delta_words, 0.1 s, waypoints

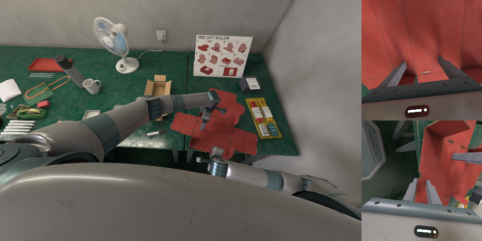R 200 815 209, 14 87 48, 28 -50 82, 31. L 166 817 431, 0 100 0, -32 0 -95, 110. Base. Camera 832, 0 88 47, 100 0 0

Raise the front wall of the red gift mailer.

R up 30 away 20 tipaway 1 ccw 1 tipleft 2 close 1 L down 8 tipaway 0 B501501500
